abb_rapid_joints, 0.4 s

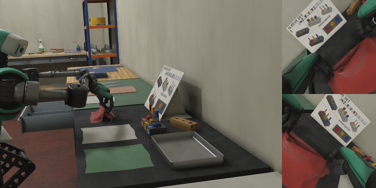R joints 90 13 -79 81 39 -89 78, 625 20 64, 2 -1 -100, 97 -22 2, 0, tips 20 55 117, 22 67 126, 5 43 121, -13 51 122, -28 54 109. L joints 97 44 -85 74 83 -52 4, 692 201 66, 2 -1 -100, -89 45 -2, 0, tips 17 -34 124, 21 -48 125, 4 -47 125, -12 -47 122, -28 -49 109. Torso joints 173. Base. Camera -170 -1778 526, 49 85 -19, 86 -50 -5
T_ROB_R: MoveAbsJ [90.3,12.8,-78.7,81.1,39.2,-88.5,77.6], vmax, fine, tool0;
T_ROB_R: g_MoveTo 0.0;
T_ROB_R: Set_thumb [19.6,55.3,117.3];
T_ROB_R: Set_index [22.0,66.5,126.0];
T_ROB_R: Set_middle [4.6,43.1,121.0];
T_ROB_R: Set_ring [-12.5,51.1,121.8];
T_ROB_R: Set_little [-27.9,53.6,109.4];
T_ROB_L: MoveAbsJ [96.8,43.5,-85.1,73.6,83.3,-51.7,4.0], vmax, fine, tool0;
T_ROB_L: g_MoveTo 0.0;
T_ROB_L: Set_thumb [16.7,-33.8,124.1];
T_ROB_L: Set_index [21.1,-47.7,124.8];
T_ROB_L: Set_middle [4.1,-46.6,125.4];
T_ROB_L: Set_ring [-12.3,-46.9,121.5];
T_ROB_L: Set_little [-27.9,-49.3,109.1];
Set_torso [172.7];
Set_base [0.0,0.0,0.0];

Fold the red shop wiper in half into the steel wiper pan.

T_ROB_R: MoveAbsJ [90.9,12.7,-78.0,81.1,39.7,-89.2,77.0], vmax, fine, tool0;
T_ROB_R: g_MoveTo 0.4;
T_ROB_R: Set_thumb [19.9,72.9,106.1];
T_ROB_R: Set_index [20.1,41.6,116.8];
T_ROB_R: Set_middle [4.9,40.5,119.3];
T_ROB_R: Set_ring [-12.5,51.0,121.8];
T_ROB_R: Set_little [-27.7,54.3,109.4];
T_ROB_L: MoveAbsJ [97.4,43.4,-84.6,73.5,83.6,-52.7,3.9], vmax, fine, tool0;
T_ROB_L: Set_thumb [20.5,-72.8,104.6];
T_ROB_L: Set_index [18.1,-25.8,113.4];
T_ROB_L: Set_middle [5.1,-36.0,119.2];
T_ROB_L: Set_ring [-12.3,-46.8,121.5];
Set_base [-0.1,0.0,0.0];
